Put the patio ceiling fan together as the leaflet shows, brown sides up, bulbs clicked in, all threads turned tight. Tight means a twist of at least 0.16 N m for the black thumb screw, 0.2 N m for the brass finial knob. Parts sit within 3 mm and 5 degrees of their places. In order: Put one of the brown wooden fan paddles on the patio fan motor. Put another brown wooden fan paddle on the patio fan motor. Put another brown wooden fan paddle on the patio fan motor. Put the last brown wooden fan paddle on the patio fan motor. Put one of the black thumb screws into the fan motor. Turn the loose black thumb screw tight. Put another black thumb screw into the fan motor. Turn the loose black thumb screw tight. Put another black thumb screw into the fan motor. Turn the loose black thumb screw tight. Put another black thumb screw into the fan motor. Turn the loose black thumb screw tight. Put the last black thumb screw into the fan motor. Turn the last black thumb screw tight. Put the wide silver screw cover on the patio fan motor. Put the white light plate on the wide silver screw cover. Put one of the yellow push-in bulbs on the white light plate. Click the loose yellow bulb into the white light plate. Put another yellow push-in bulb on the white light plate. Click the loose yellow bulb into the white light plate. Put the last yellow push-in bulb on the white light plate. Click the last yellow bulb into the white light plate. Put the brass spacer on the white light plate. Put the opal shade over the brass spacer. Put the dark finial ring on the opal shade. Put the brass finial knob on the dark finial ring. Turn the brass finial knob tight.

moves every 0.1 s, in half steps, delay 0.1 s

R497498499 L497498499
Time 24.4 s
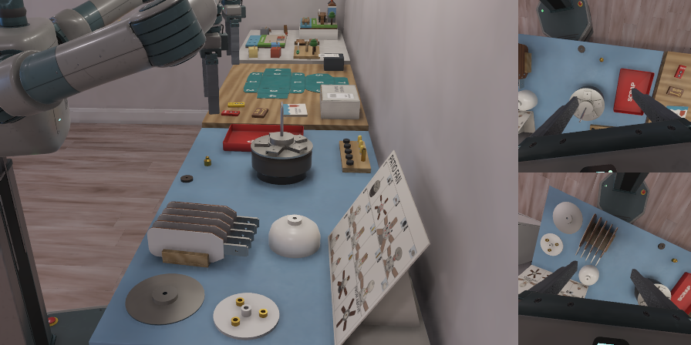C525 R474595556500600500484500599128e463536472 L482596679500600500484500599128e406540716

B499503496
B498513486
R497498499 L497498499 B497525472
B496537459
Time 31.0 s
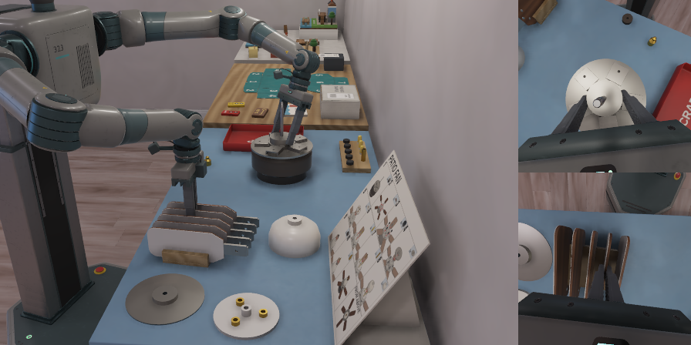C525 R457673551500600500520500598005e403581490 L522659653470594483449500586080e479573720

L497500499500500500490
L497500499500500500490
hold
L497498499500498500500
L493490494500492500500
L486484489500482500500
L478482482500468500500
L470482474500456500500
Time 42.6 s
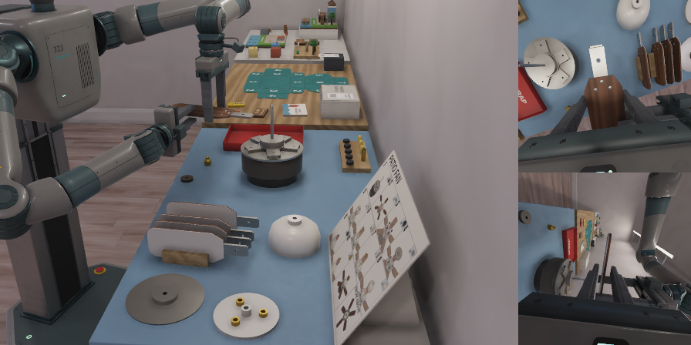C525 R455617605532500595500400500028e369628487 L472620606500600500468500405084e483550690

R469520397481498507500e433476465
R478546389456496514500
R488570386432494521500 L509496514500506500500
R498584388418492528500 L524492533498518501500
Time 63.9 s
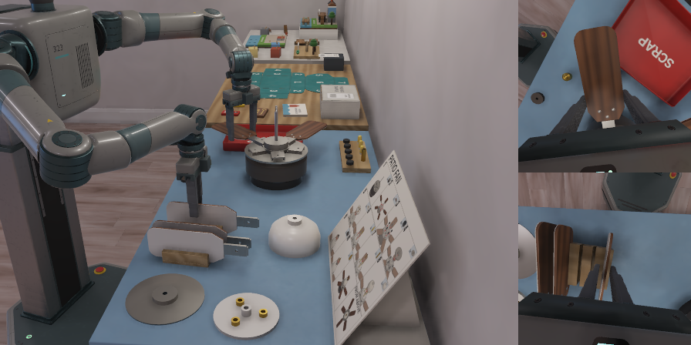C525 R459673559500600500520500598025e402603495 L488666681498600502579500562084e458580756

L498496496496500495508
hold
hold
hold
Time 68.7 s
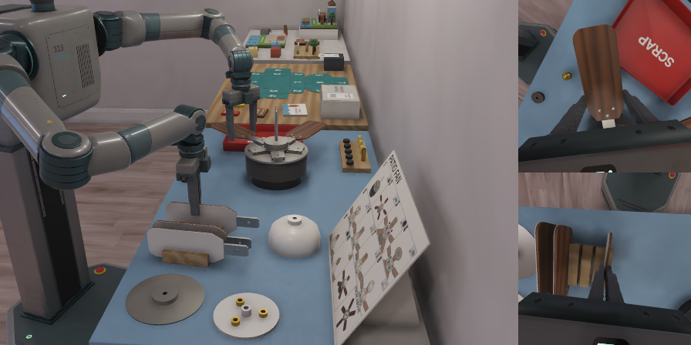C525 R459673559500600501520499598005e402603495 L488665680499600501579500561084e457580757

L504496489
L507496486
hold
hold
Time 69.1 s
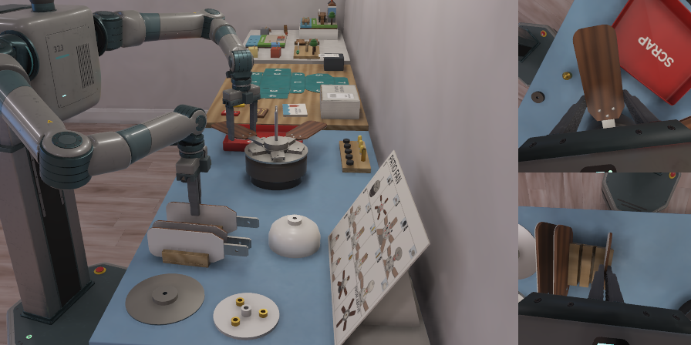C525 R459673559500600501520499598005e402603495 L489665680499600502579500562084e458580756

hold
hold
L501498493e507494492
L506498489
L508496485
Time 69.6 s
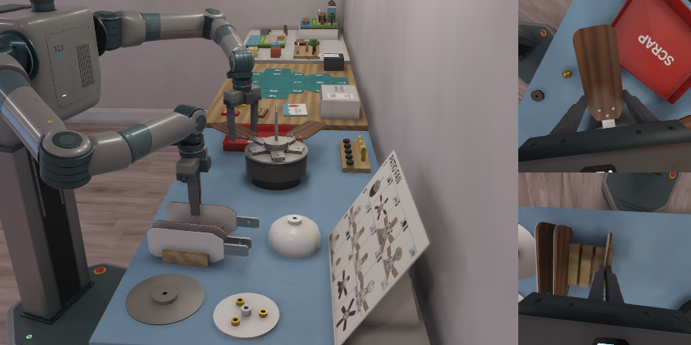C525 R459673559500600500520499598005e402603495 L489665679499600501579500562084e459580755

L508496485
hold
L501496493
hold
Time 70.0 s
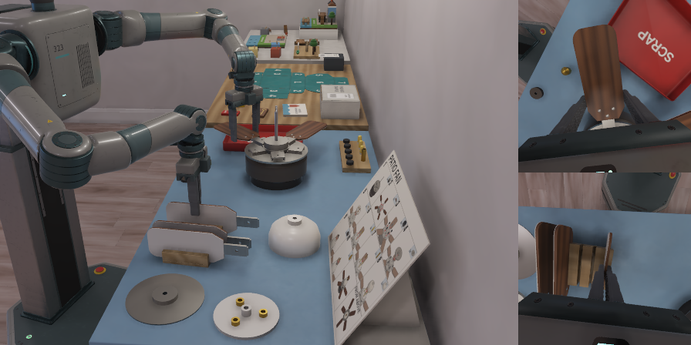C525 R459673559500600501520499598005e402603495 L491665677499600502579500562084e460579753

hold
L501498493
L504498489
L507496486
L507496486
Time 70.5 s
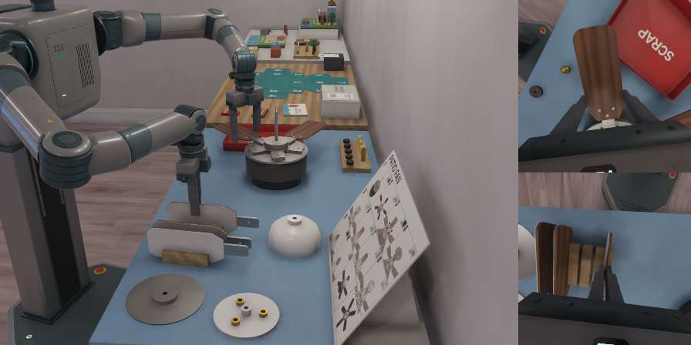C525 R459673559500600500520499598005e402603495 L492665676499600501579500562084e461579752

L506496489
L501496493500502500500
hold
hold
hold
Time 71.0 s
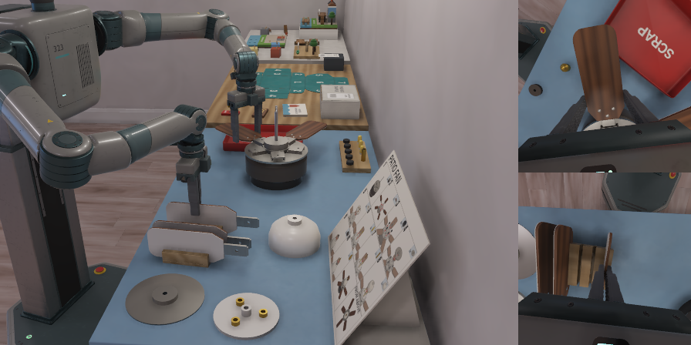C525 R459673559500600500520500598005e402603495 L492665675499600502579500562084e462579751

R497472499
R497444499 L498498496500500500520
R499414498
R498400501502500499500 L497498499
R497392508508500498500
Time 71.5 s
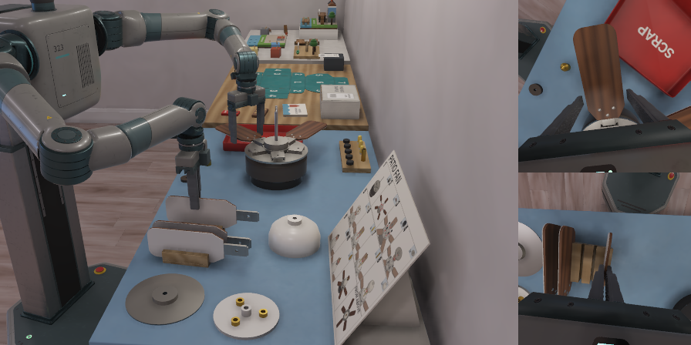C525 R459667559500600500520500598005e403600494 L493665674499600502579500562104e462579750

R495396522518500496500 L496492502
R493416552540502492500 L496470500
R494438580564504485500 L497440495
R492458596582506481500 L493412481500496500500
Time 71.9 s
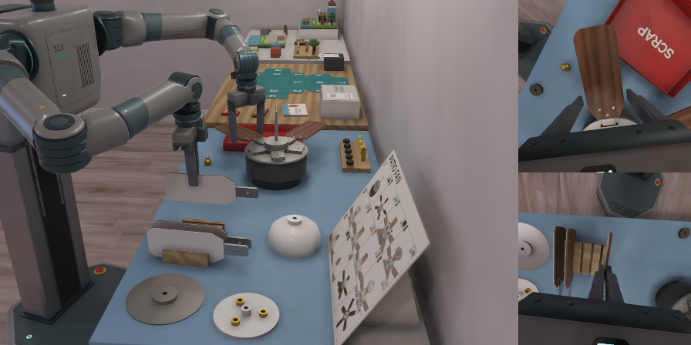C525 R459650562502600509520490597005e402593492 L492664675499600502579500562104e462579751

R493466603589508478500 L488394459503492501500
R494470605591508477500 L478392429504484505500
R494472605592508474500 L468400400507476506500e559454410
R495472602592508474500 L463410378508470507500e569454384
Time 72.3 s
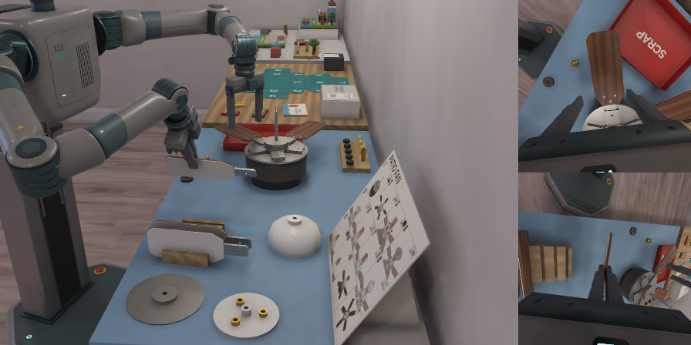C525 R458645579513584553520446582005e389605486 L491649669498600502576500565104e465574748

R493472598591510473500 L459420367509468509504e569454366
R493472594591510473500 L457428361509466509500e564460355
R492472590588510472500 L453436358507464510503e554460353
R494476580583510474500 L452442357507464510500
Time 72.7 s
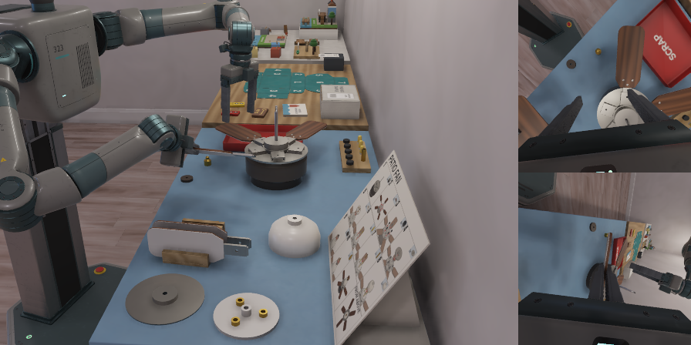C525 R457640596524545586512411544005e373626488 L486635648493600506564500577108e476566728

R494480567569510478500 L453448354507464510500
R496486544548508484500 L453454352505464511500
L454464356504466509500
L461480379502470508500
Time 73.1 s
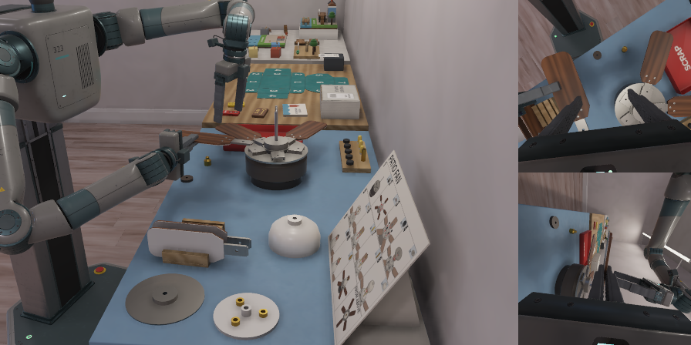C525 R456637607532504595502400504005e361649502 L479626624486599508546499589109e483561704

L468496409501478506500
L479502446500486504500e502502448
L488502475e501500473
hold
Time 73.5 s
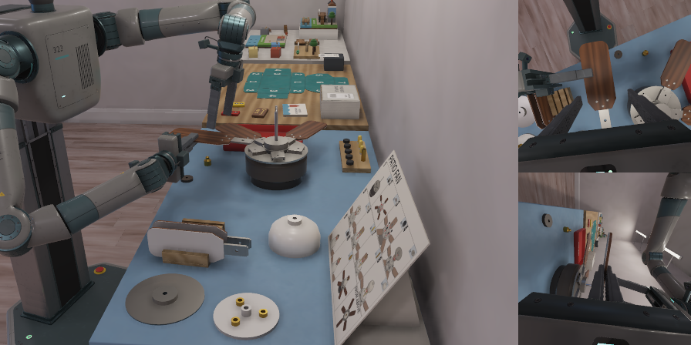C525 R456637608533500595500400500005e360652505 L473625607481598507533500594109e484560687

hold
hold
hold
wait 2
R498496505 L500500504
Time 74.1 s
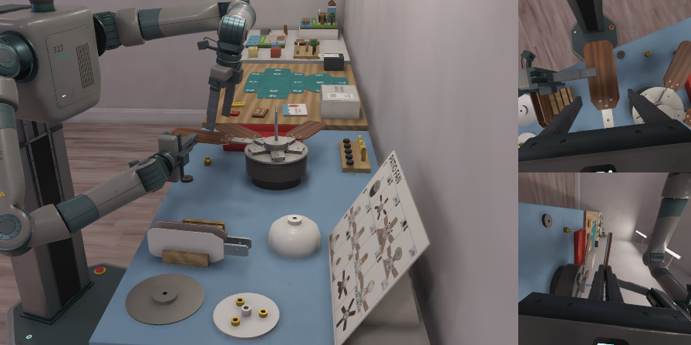C525 R456637608533500595500400500005e360652505 L473625606480598507532500595109e484559686

hold
L500500504
hold
hold
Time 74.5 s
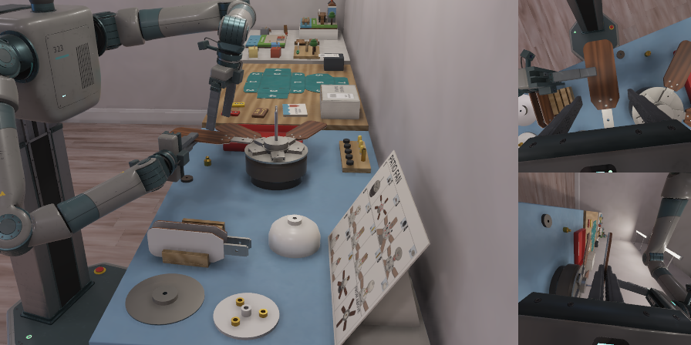C525 R456637609533500595500400500005e360652505 L473625606480598507532500595109e484560687

hold
L492520502
L488540503
L484560503
L485564505
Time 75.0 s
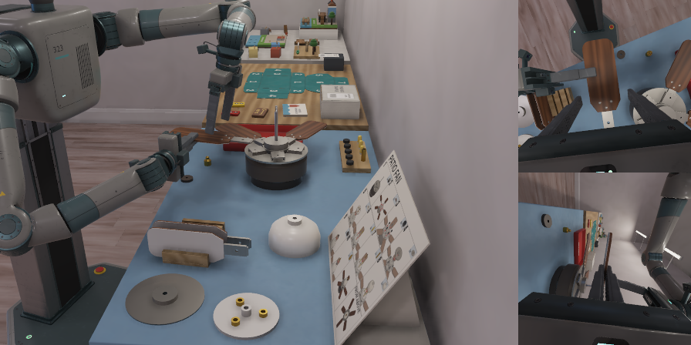C525 R456636609533500595500400500005e360652505 L472629607480598507532500595109e484561687

L485558505
L488546503
L493528503
L495514503
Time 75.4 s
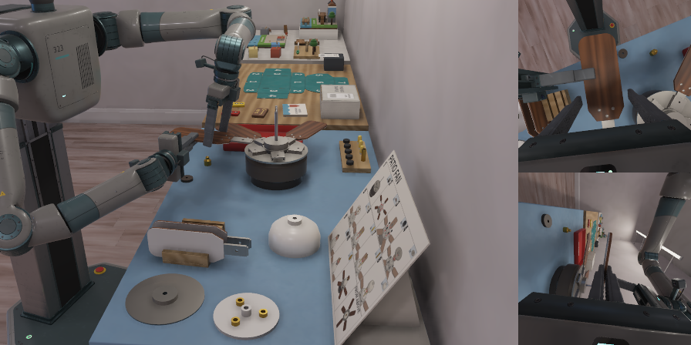C525 R456636609533500595500400500005e360651505 L470638607480598507532500595109e485567687

hold
hold
hold
L498498501500500500460
L498498501500500500460
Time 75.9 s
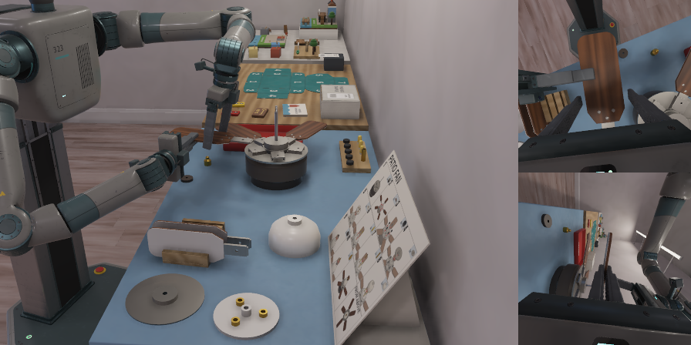C525 R456636608533500595500400500005e360652505 L470639607480598507532500595109e485568687

L498498501500500500460
L499498503500500500460
L498498501500500500490
L498498501500500500490
L498498501500500500490
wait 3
R498498501500500500523
hold
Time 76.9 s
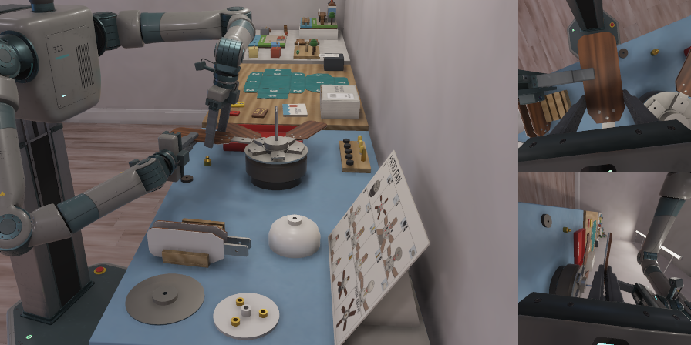C525 R456636608533500595500400500005e360652505 L470639607480598507532500595084e485568687

hold
hold
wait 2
R492498488
R485498463e478490482
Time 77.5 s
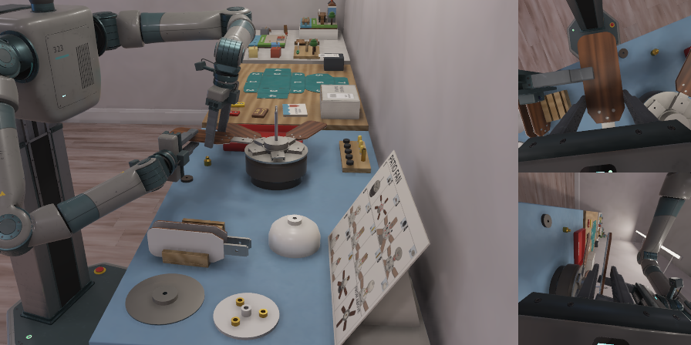C525 R456636608533500595500400500028e360652505 L470640607480598507532500595084e485568687

R475500432e461480468
R469502411496498500500e451472457
R469510393480498505500e460442433
R477524380458496513500
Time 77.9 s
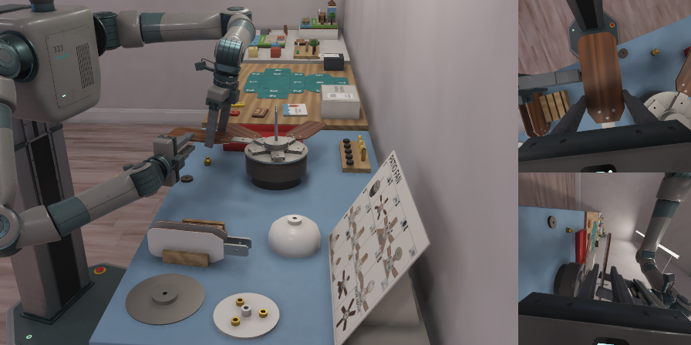C525 R453637600533500595500400500028e354649500 L470639607480598507532500595084e485568687

R487536374435494522500 L512500497500488500500
R495546372420492527500 L538502487500468500500
R502548373410492529497e538400440 L566504476500444500500e500500496
R505550374407492528500e575372447 L591506468500422500500
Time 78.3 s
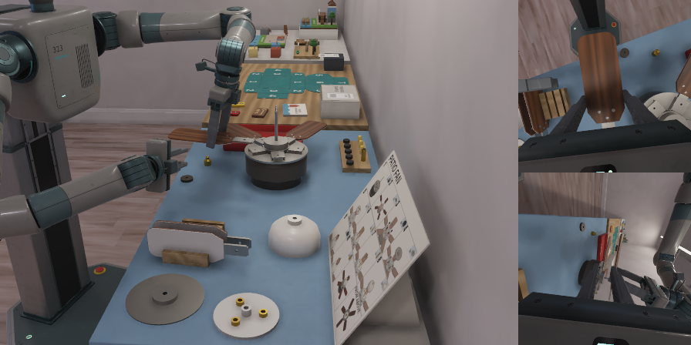C525 R450642580528531591509405530028e354631485 L472640606480598506526500596084e485569687

R507548375405494527500 L605508466500410500500
R508546372402494526500 L612508470500402500500
R509542370400494527500 L614508475499400498500
R510538376401492524500 L615508481497400499500
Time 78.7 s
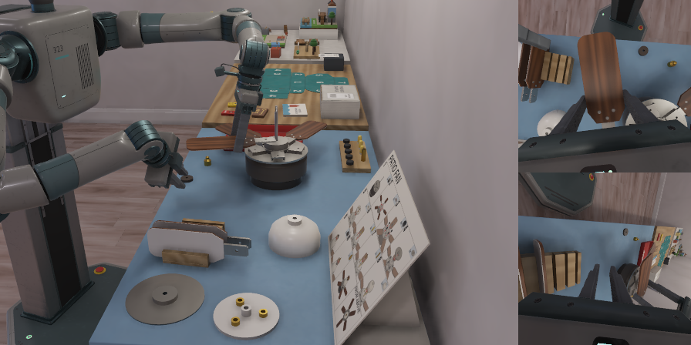C525 R451650560517575564519434573025e365612478 L488641601478598497480499598084e485570686

R509532383406492522500 L614510488497400499500e501504497
R509524396416494519500 L613510496497400499500
R507516421436496515500 L612510503499398498500
R503508454460498510500 L611510510499398498500
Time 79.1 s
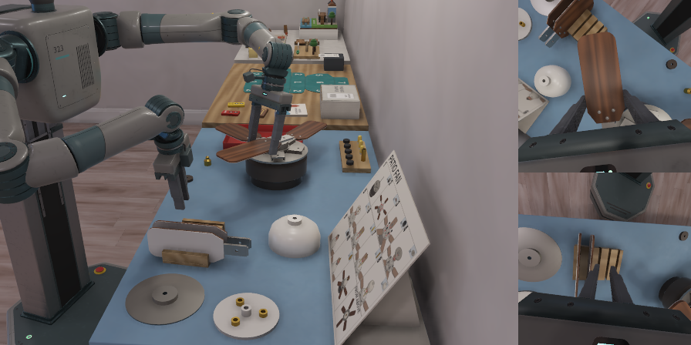C525 R453657540504598518521482596025e381601480 L507643598483597485430499572084e485570687

R500502482 L610510517499400498500
R498500496494498501500 L609510524497400499500
L608512531497400499500
L606514538499400498500
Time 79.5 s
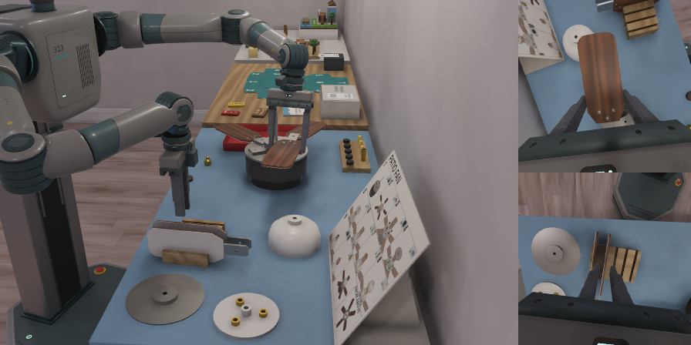C525 R454658534500600500520500598025e386599482 L525646600494598479403499522084e485571688

L604514546499400498500
R499498503 L602514552499400498500
L601516559498400496500
L599518569499400498500
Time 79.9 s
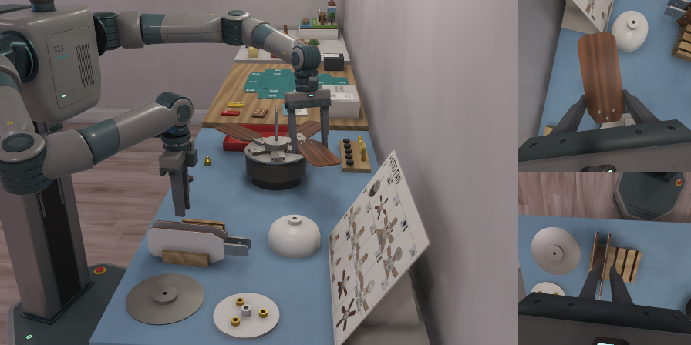C525 R454658534500600501520499598025e386599482 L543648607507597478406499466084e485572688

L596522577499400498500
L592524583499400498500
L582528581501408497500
L567532572501424497500
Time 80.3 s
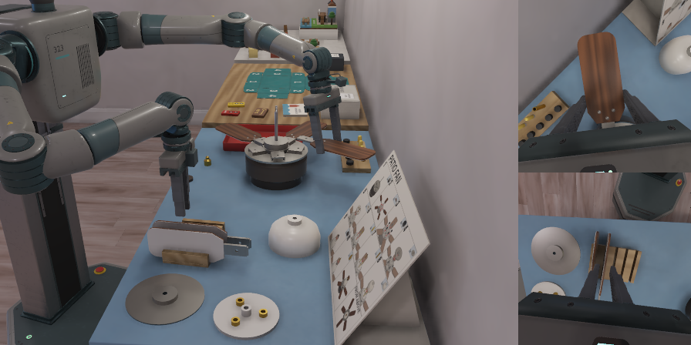C525 R454658534500600501520499598025e386599482 L559652619518597485439499421084e485573687

L547528553501446497500
hold
L509506514
hold
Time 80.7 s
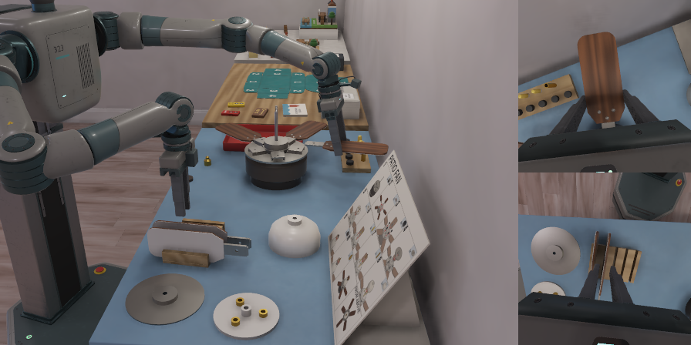C525 R454658534500600501520499598025e386599482 L568657628522597493471500404084e485576683

L497498504
hold
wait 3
L494496501
hold
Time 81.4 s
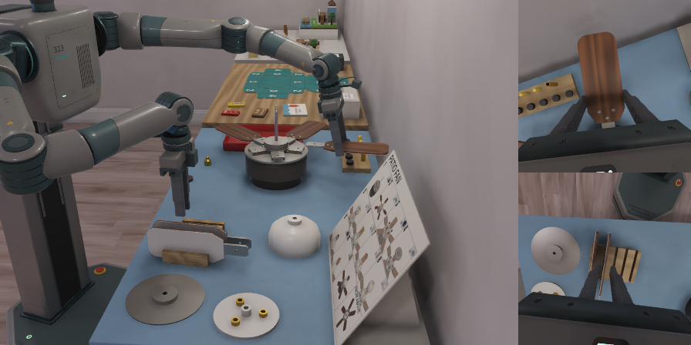C525 R454658534500600501520499598025e386599482 L569658629523597493472500404084e485577683

hold
hold
R496520502498500501500 L498514501499500498500
R496542502 L498530501
R495562503 L498540501
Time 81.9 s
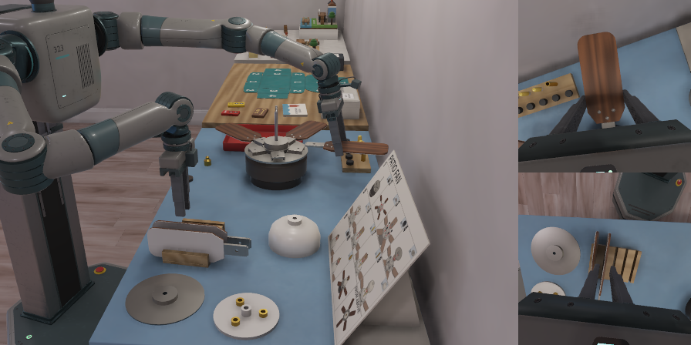C525 R454658534500600500520500598025e386599482 L568658629523597493472500404084e485577684

R496568502 L496536502
R496562502 L488522503e500510496
R498548501499502498500 L478512506
R499530503 L475504507
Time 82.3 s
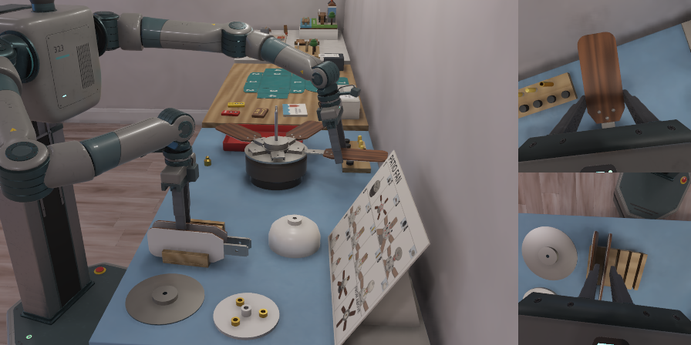C525 R454669534499600500520500598025e385604484 L568664629523597493472500404084e485580683

L474502510
L481502507
hold
R498498501
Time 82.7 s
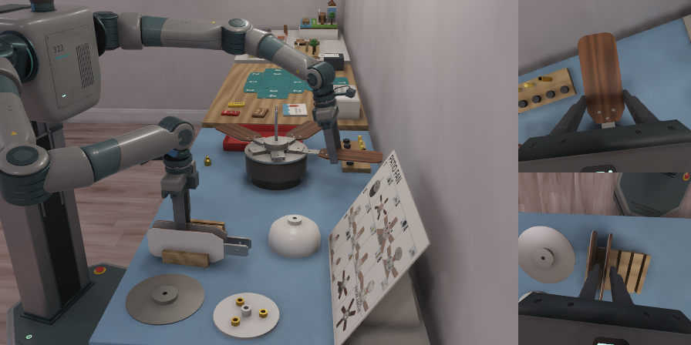C525 R454673534500600500521500598025e385606484 L564664630522597494472500404084e485578687

hold
hold
R498498501500500500475 L494498501500498500500
L488496503499498503500
L478496506
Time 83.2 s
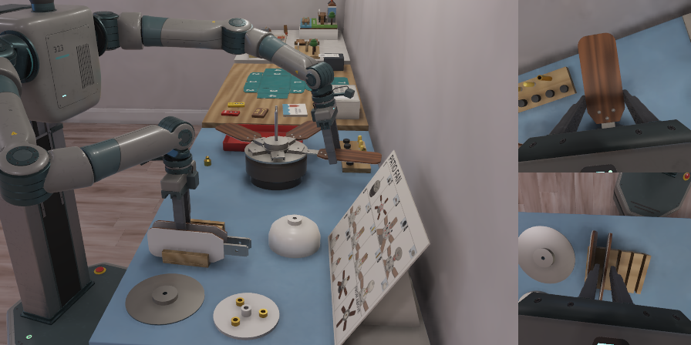C525 R454673534500600500521500598016e385606484 L564665630522597494472500404084e485578688

L468494508499500503500
L463494511501500502500
L463496511
L465496510
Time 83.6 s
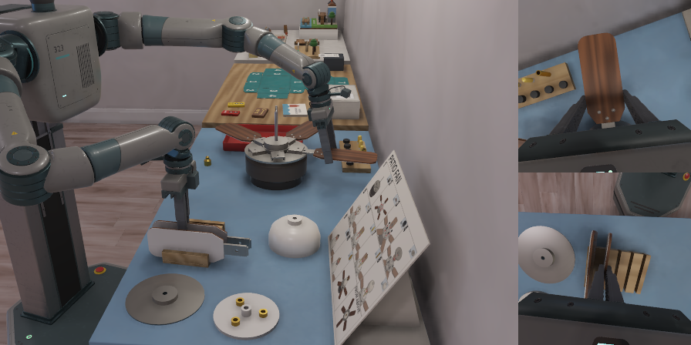C525 R454673534500600500521500598005e385606484 L560665631522597494472500404084e485577692

L470496507
L478496506
hold
L492496502
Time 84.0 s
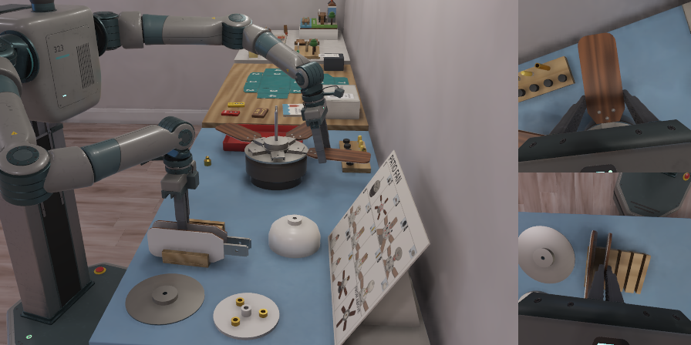C525 R454673534500600500521500598005e385606484 L556665633522597494472500404084e484576697

hold
hold
R497470499
R497440499 L494496501501500502520
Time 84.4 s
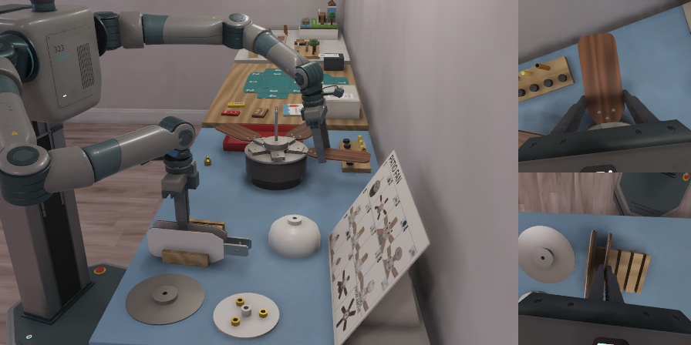C525 R454673534500600500521500598005e385606484 L556665633522597494472500404084e484576697

R498410501
R497394504
R498388514506500499500
R500390533518500496500 L499494503
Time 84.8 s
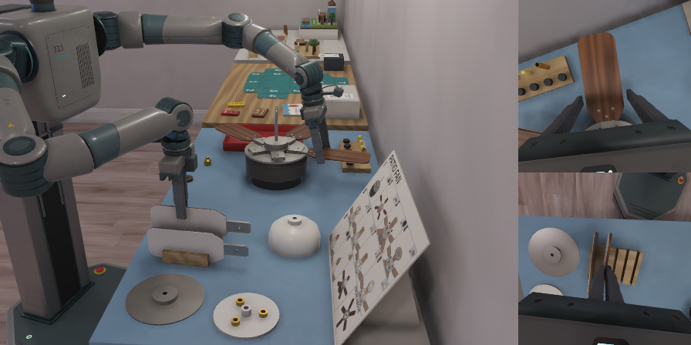C525 R454659534500600500521500598005e386600483 L555664633521598494472500404104e484575697

R502408574542502491500 L493468503
R503430618566504485500 L486436504
R504452649584506481500 L475398503
R505464661591508477500 L464374499499500503500
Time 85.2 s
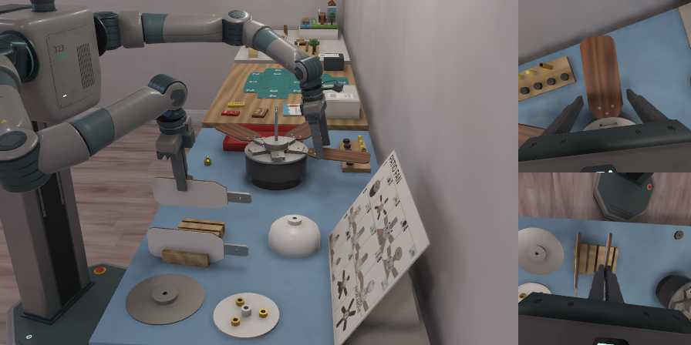C525 R454645547506597524521476595005e385597481 L554659633521598494472500404104e484573698

R506472663595508475500 L444360489500500504500e493422519
R505474661595508475500 L421360482501500506500e491418518
R507476660595508473500 L392374471503502507500e487418515
R505478657595510473500 L371392466504502509503
